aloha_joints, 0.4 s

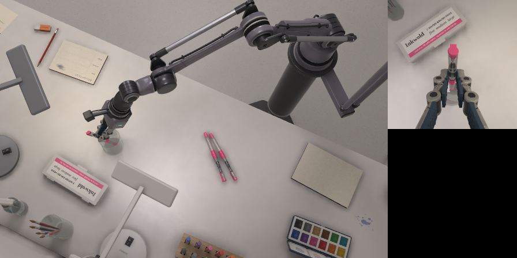R joints -2 61 113 5 60 -2, 757 40 136, 50 9 -86, 6 -100 -7, 12. Camera 665 503 1380, -14 -29 -95, -94 34 4
[-0.030, 1.061, 1.973, 0.086, 1.039, -0.032, 0.11]

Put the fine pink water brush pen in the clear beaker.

[-0.031, 1.065, 1.985, 0.085, 1.041, -0.031, 0.00]
